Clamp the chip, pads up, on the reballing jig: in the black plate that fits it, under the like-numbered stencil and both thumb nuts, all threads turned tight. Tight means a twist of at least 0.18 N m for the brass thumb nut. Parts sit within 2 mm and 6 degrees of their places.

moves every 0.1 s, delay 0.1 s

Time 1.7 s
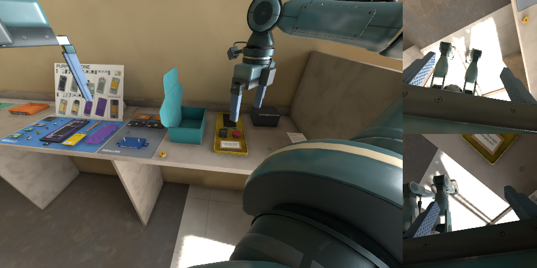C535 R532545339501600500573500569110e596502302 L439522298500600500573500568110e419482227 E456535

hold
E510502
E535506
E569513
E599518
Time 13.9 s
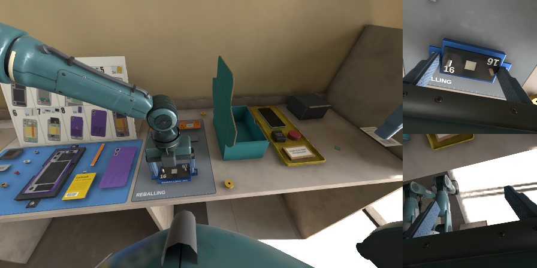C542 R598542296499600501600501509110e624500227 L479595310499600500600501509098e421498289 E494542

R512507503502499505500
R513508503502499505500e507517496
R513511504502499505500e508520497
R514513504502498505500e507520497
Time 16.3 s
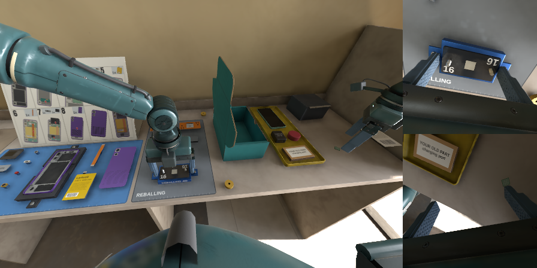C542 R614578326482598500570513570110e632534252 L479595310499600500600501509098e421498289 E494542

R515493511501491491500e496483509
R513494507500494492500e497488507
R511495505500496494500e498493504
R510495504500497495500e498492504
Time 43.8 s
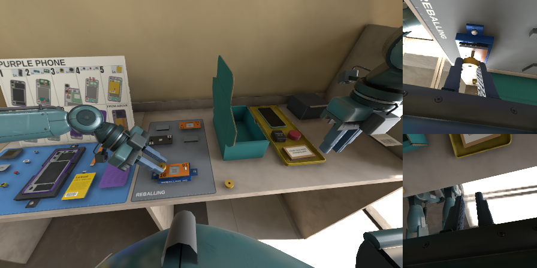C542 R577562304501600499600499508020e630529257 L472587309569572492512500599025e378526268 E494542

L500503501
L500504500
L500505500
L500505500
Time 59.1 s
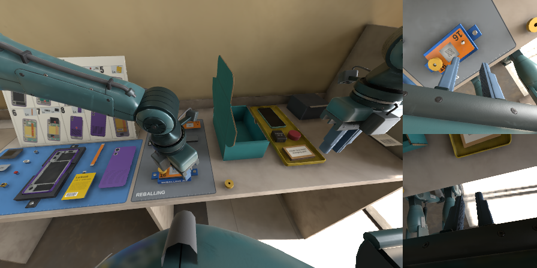C542 R577562304501600499600499508020e630529257 L488584302507599514574504433035e415501288 E494542

L535501492505484495500
L540503494505486495500
L546504496505486495500e550497506
L548506498504487496500e554499503
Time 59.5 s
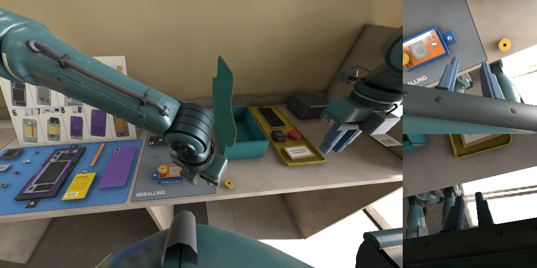C542 R577562304501600499600499508020e630529257 L503585298510597523588503452035e431498291 E494542

L538512501503490497500
L523517504502494498500
L509512504
L502504502
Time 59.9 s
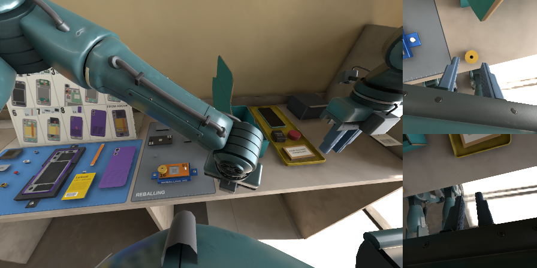C542 R577562304501600499600499508020e630529257 L519590298510595529594501466035e449500293 E494542

hold
L500500500
L500501500
L500507501500500499500
L500513503
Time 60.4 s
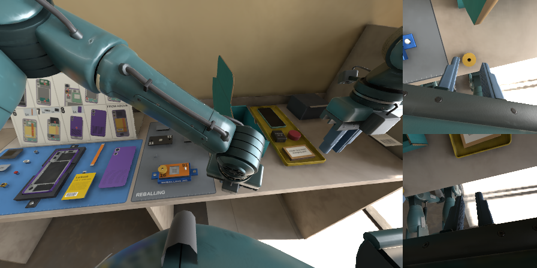C542 R577562304501600499600499508020e630530257 L520591299510595530594501466035e450501293 E494542

L500514504
L500512504
L500508502
L501504501
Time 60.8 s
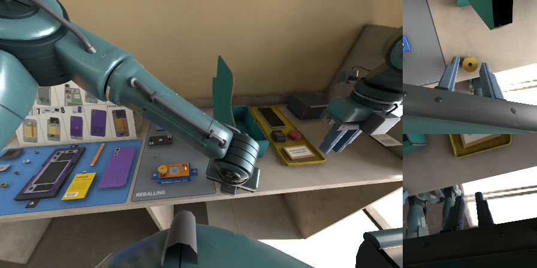C542 R577562304501600499600499508020e630530257 L520596300511595530594500466035e451504295 E494542

L501502500
L500501500
hold
L500500500500500500477
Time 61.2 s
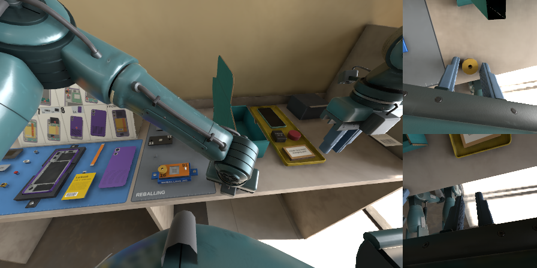C542 R577562304501600499600499508020e630530257 L520598300511595530594500466035e452505295 E494542

hold
hold
hold
hold
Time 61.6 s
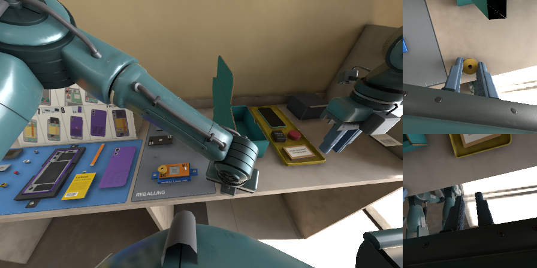C542 R577562304501600499600499508020e630530257 L520598300511595530594500466024e452505295 E494542

hold
L493488497
L485478494e483481493
L472477496
L461482500
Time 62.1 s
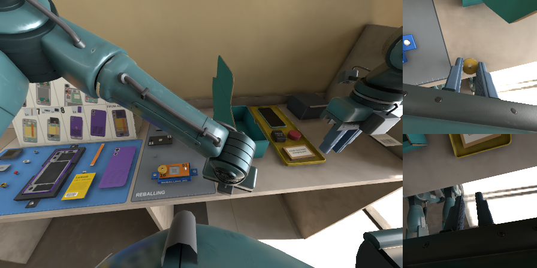C542 R577562304501600499600499508020e630530257 L517593299511595530594500466023e448501294 E494542

L456486506
L457489512
L460494521e457498490
L464499526e464502491
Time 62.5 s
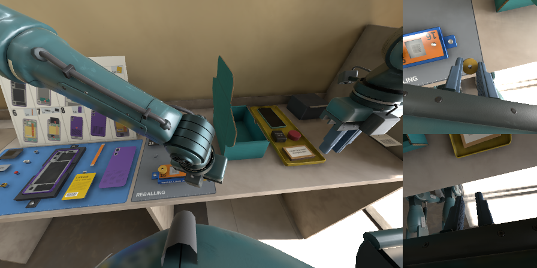C542 R577562304501600499600499508020e630530257 L500586302511595530594499466023e428497290 E494542

L474505522e476505495
L485510514
L494507507
hold
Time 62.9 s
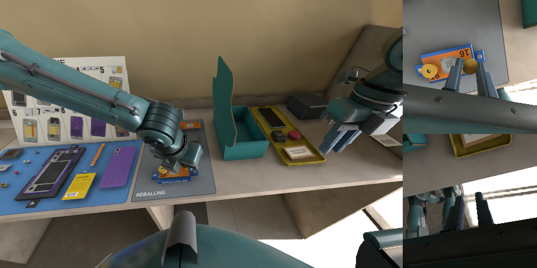C542 R577563304501600499600499508020e630530257 L488588311511595530594500466023e417499288 E494542

hold
L500500500
L500500500499500500500
L500501501
L500502501
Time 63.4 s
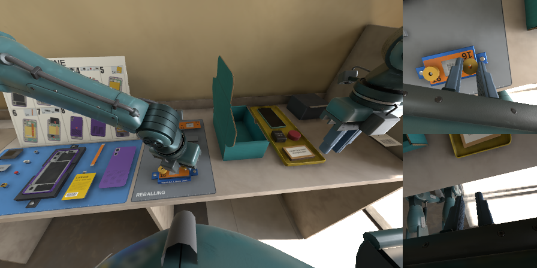C542 R577562304501600499600499508020e630530257 L488589311511595529594500466023e417499288 E494542

L500503500
L500504500
L500505500
L500505500
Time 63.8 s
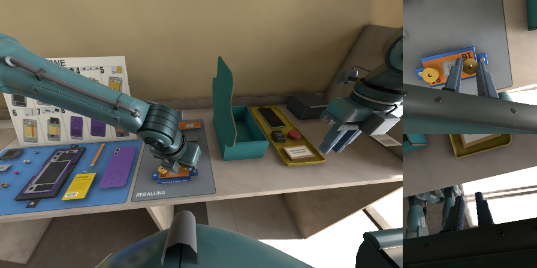C542 R577562304501600499600499508020e630530257 L488590312511595529594499466023e417500289 E494542

L500504500
hold
hold
L500502501500508500500
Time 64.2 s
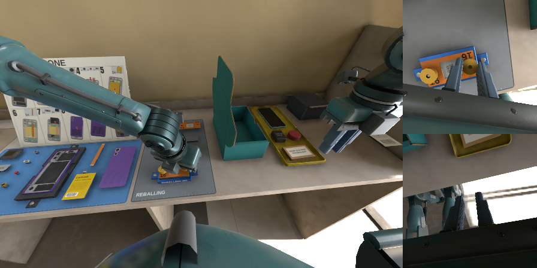C542 R577562304501600499600499508020e630530257 L488591311511595529594500466023e417501289 E494542

L500502501500516500500
L500502501500519500500
L500502501500519500500
L500502501500519500500e490505498
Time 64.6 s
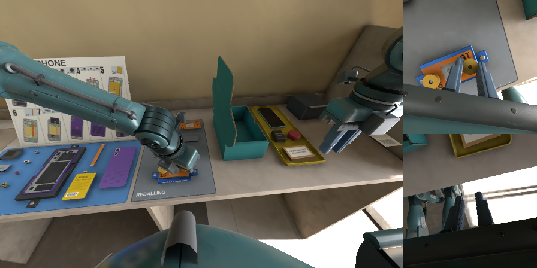C542 R577562304501600499600499508020e630530258 L488591312515595527588499452023e414502289 E494542

L499502501500520500500
L499502501500520500500
L499502500500520500500
L499502500500519500500e493506499
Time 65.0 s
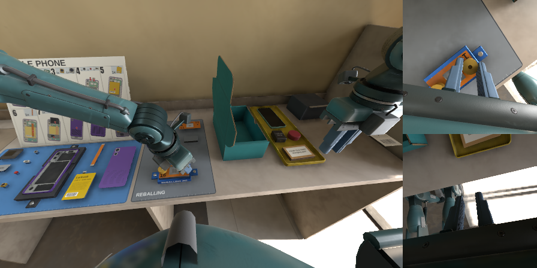C542 R577562304501600499600499508020e630530257 L488591311523595521568499426023e409505288 E494542

L499502501500519500500
L499502501500520500500
L499502500500520500500
L499502500500519500500
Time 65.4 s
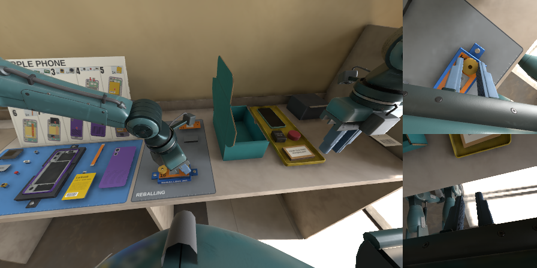C542 R577562304501600499600499508020e630530257 L488591311528595513543499410023e406508287 E494542

L499502500500519500500
L499502500500520500500
L499502501500518500510
L499502501500511500509e500503501
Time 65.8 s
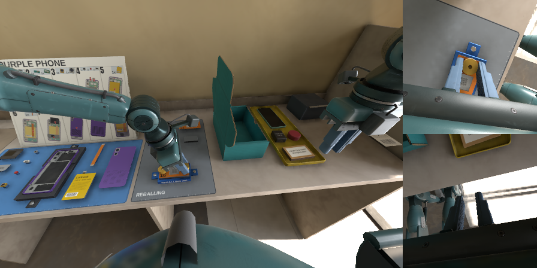C542 R577562304501600499600499508020e630530257 L488591311531595504516499401023e403513288 E494542

hold
hold
L501500499500500501500
L504500500500500507500
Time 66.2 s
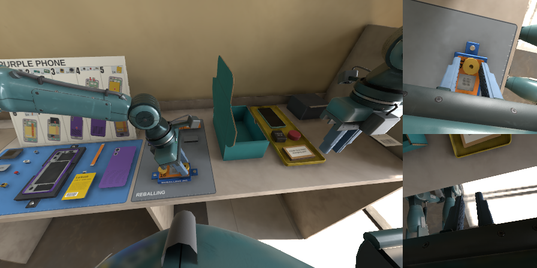C542 R577562304501600499600499508020e630530257 L488592311532595501506499400032e403513288 E494542

L508501501500500513500
L512501501499500515500
L512501500499500515500
L511501500499500514500
